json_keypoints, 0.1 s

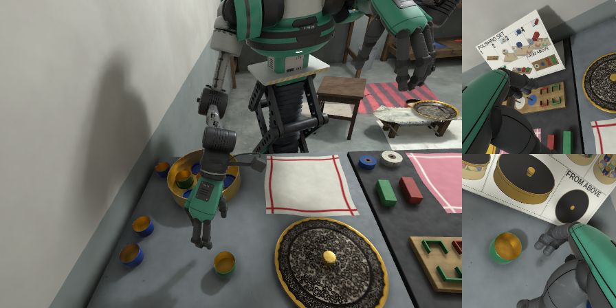R 511 -469 95, -2 -1 -100, 72 -69 -1, 72, tips 15 3 124, 24 90 125, 6 90 125, -10 40 66, -21 39 59. L 491 -74 385, 0 0 -100, -100 0 0, 96, tips 15 12 123, 21 -106 124, 4 -106 125, -13 -107 122, -28 -104 102. Base. Camera 838 -465 586, -75 15 -64, 29 95 -12
{"right": {"points": [513.4, -467.8, 214.5, 478.1, -436.9, 94.9, 544.4, -500.7, 94.2], "thumb": [15.3, 3.0, 124.4], "index": [24.2, 90.3, 125.3], "middle": [6.2, 89.8, 125.0], "ring": [-9.9, 40.5, 66.1], "little": [-21.5, 39.1, 59.4]}, "left": {"points": [491.4, -74.5, 504.8, 433.2, -74.4, 384.9, 549.2, -74.5, 384.7], "thumb": [15.1, 12.0, 123.1], "index": [21.1, -105.7, 124.2], "middle": [4.0, -106.3, 125.3], "ring": [-12.5, -106.9, 121.6], "little": [-28.1, -104.4, 102.2]}, "base": [0.0, 0.0, 0.000]}

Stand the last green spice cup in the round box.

{"right": {"points": [554.2, -473.1, 204.5, 515.8, -447.7, 84.5, 591.5, -500.3, 84.5], "thumb": [14.9, 2.6, 124.4], "index": [24.2, 90.0, 125.3], "middle": [6.1, 89.4, 124.9], "little": [-21.0, 39.2, 59.2]}, "left": {"points": [491.5, -74.5, 504.7, 433.2, -74.4, 384.9, 549.2, -74.5, 384.6]}}
